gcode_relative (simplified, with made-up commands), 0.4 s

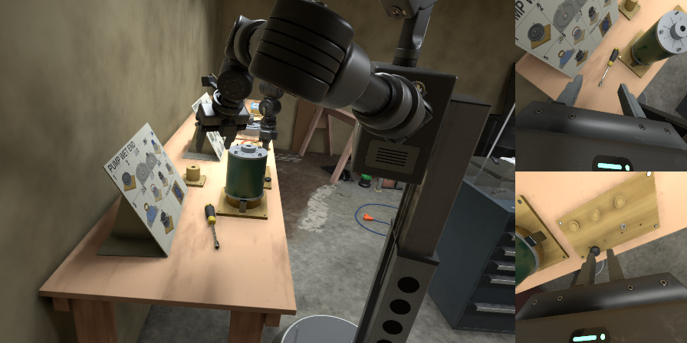R 473 -276 112, -1 0 -100, 8 -100 0, 22. L 476 284 318, 35 -35 -87, -71 -71 0, 65. Base. Camera 179 981 575, 23 -89 -39, -95 -29 10

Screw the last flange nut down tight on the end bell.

T1 G91 G1 X7.1 Y-45.5 Z-45.2 A0.2 B-0.1 C1.4 S21.5
